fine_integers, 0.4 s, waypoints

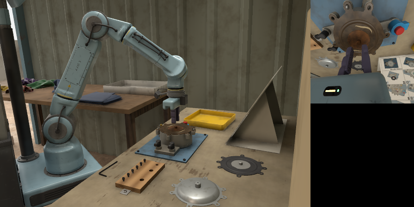R 454 -231 108, 0 -1 -100, 86 51 -1, 22. Base. Camera -103 -985 405, 51 83 -24, 85 -53 -4
45374,-23084,10788,-15614,-27246,120,2184,0,0,0

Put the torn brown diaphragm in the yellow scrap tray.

45370,-23111,8650,-15621,-27319,-28,2184,-4,-5,-1
